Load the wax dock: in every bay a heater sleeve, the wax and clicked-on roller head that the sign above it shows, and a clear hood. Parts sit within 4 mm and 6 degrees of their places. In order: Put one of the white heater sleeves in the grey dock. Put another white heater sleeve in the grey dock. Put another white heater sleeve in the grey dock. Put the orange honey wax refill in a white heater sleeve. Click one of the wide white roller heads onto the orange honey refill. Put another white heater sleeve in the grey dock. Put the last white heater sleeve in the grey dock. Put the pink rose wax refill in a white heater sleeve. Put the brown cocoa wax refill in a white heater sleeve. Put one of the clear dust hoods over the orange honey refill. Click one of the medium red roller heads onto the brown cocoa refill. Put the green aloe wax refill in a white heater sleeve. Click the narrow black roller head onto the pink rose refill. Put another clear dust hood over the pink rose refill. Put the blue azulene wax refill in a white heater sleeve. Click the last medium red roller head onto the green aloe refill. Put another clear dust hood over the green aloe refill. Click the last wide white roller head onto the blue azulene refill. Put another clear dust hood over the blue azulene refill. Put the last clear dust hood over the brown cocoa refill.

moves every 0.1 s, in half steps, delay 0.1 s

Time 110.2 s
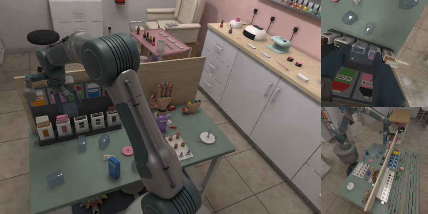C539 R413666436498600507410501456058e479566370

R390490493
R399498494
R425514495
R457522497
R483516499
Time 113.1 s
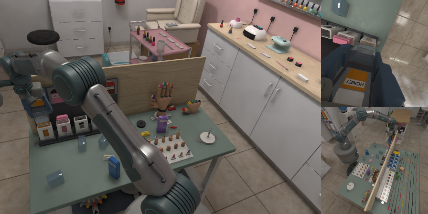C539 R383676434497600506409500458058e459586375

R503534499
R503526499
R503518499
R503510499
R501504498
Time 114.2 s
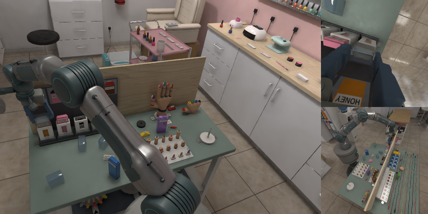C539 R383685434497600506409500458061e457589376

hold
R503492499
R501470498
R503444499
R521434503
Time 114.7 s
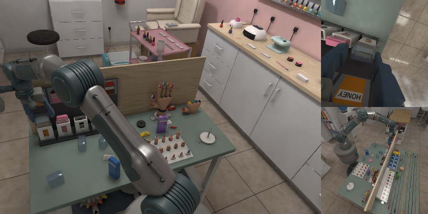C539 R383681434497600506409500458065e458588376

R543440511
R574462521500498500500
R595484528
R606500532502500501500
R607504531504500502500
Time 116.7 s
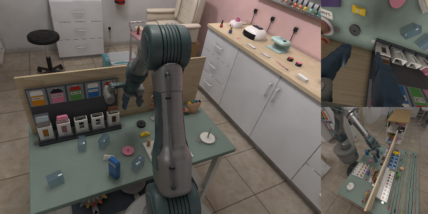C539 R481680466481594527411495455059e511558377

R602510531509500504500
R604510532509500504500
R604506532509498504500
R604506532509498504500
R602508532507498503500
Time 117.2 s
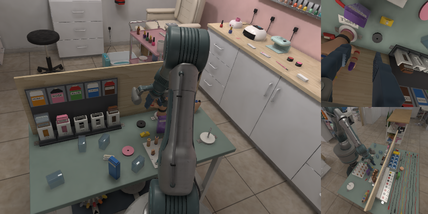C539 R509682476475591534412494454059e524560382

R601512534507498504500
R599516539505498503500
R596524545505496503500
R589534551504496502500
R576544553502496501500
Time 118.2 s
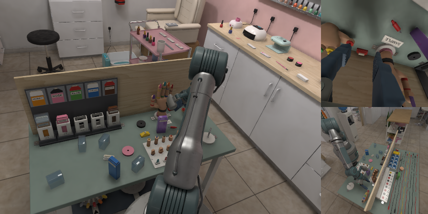C539 R547700496470588537415493448059e547580402

hold
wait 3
R497496496
hold
R497496496
hold
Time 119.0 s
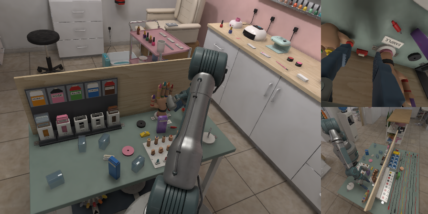C539 R546701496470588537415493448059e547581402

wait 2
E508504
E531516
E564532
E598549
E622561
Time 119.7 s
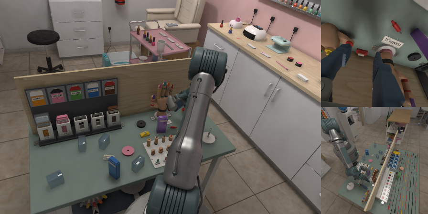C539 R546701496470588537415493448059e547581402

E629565
E618559
E590545
E554527
hold
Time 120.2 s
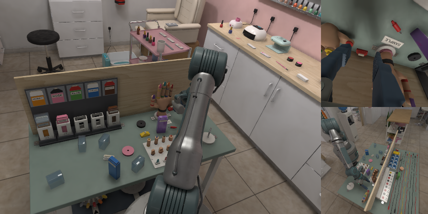C539 R546701496470588537415493448059e547581402

hold
hold
hold
hold
hold
R494502520
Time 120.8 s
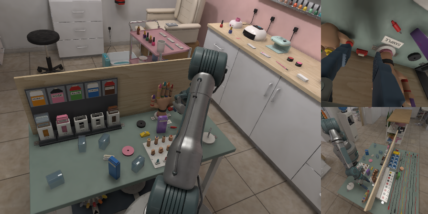C539 R546701496470588537415493448059e547581402

R489508543
R486514552
R487514546
R485518538
R487524532
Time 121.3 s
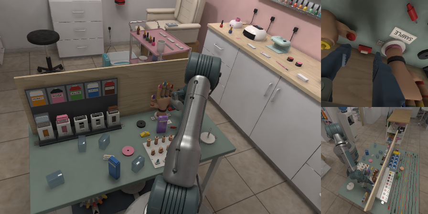C539 R543704507470588537415493448059e545588408

R487530525
R490532520
R490532515
R491530513
R492524512
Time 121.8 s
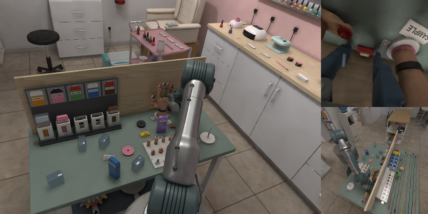C539 R540713513470588537415493448059e544597414

R495520508
R498514503
R500508500500500500481
R501502498
R503500499
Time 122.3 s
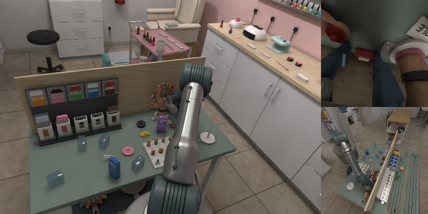C539 R539718515470588537415493448059e544602417

hold
hold
hold
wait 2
R500492496
R500486496
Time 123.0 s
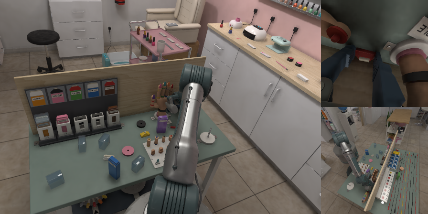C539 R540718515470588537415493448049e544603417

R503478492
R505476489
R506470483
R506464480
R507458478
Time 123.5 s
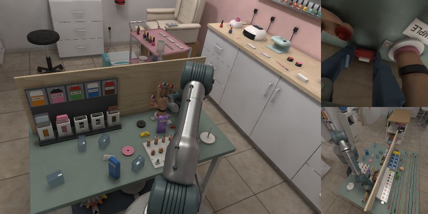C539 R541714514470588537415493448049e544599415

R511456476
R513458468
R516464460
R520474454
R524486447
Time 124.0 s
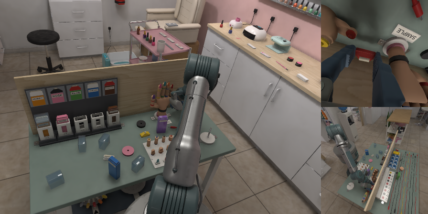C539 R543704507470588537415493448049e545589409

R532498442
R542510441
R548520450
R551528461
R545536474
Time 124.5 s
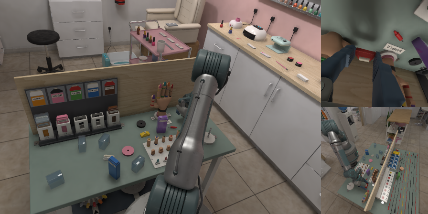C539 R553705493470588537415493448049e551583403

R537540486
R523540494
R511534498
R502526497
R499518497
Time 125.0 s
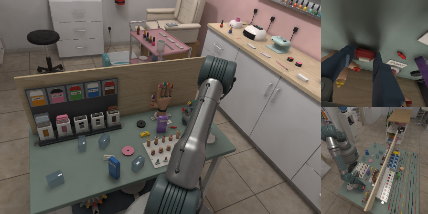C539 R561715490470588537415493448049e557589405

R499508497
hold
hold
R499498497500500500514
hold
hold
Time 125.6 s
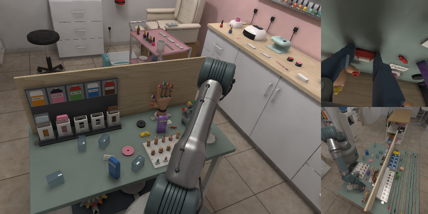C539 R561718490470588537415493448049e557590406

hold
R499496497
R497490498
R494484498
R494480498490500494500
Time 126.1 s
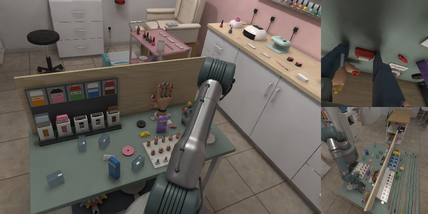C539 R561717490470588537415493448063e557590406

R496478500478500486500
R497478501471500482500
R499480497468500479500
R502484497470500481500
R502486497471500482500
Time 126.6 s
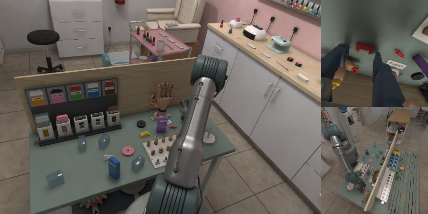C539 R560713490483597517414493450063e551589408

R503490495478500486500
R500490496485500490500
R500494496492500495500
hold
hold
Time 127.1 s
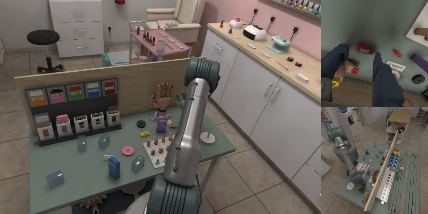C539 R560711490492600502413494451063e547593411

hold
E498499
E482491
E453476
E418459
E388444
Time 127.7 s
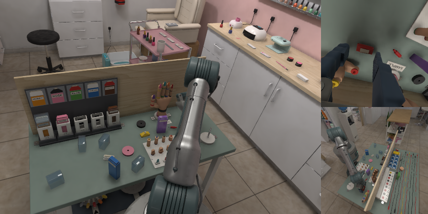C539 R560711490492600502413494451063e546593411

E373436
E374437
E394447
E428464
hold
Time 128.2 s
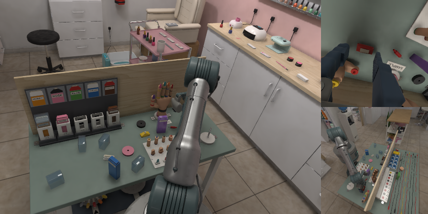C539 R560711490492600502413494451063e546593411

hold
hold
hold
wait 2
R500500496
R503506495500498500500
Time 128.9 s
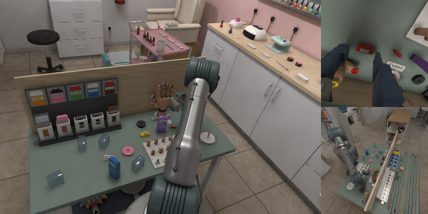C539 R560711490492600502413494451063e546593411

R503520495
R502532497
R501532498
R502524501
R501514498
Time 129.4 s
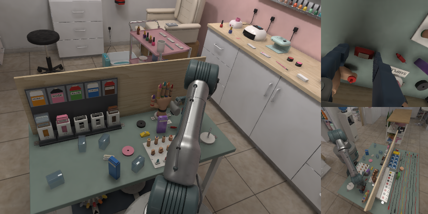C539 R560718490492600502414494450063e547597413

R501510498500500500476
hold
R503500499
hold
hold
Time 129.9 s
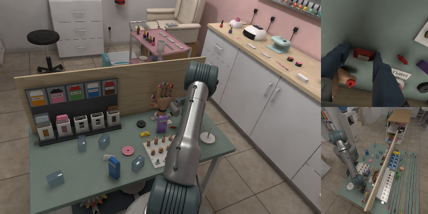C539 R561720490492600501414494450063e547599414

R503500499
hold
hold
hold
R499472497
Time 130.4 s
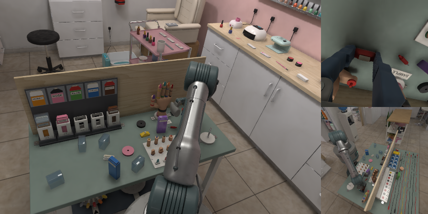C539 R561720490492600501414494450049e548599414

R491442495
R469416489500502500500
R446414481500506500500
R429418476500506500500
R420426472500506500500
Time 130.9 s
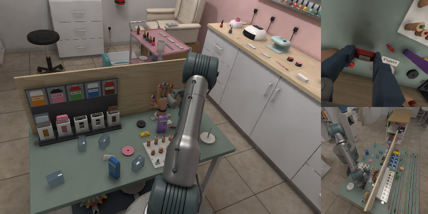C539 R553704488492600502412494452049e543588409

R416432471499506502500
R413434468499508502500
R409442467499506502500
R406452465499504502500
R401464467499504502500
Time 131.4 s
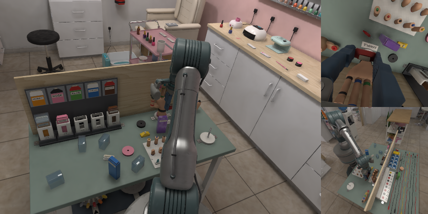C539 R530688480492600503410494457049e531574399

R398470468499504502500
R395476470
R393478475500502500500
R393480479
R392482482499500502500
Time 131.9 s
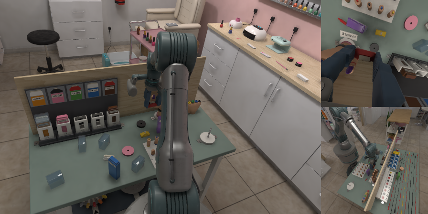C539 R503681474493600503408495460049e519567391

R392482482
R392484484499498502500
R392484484
R392486483
R397490485502498501500
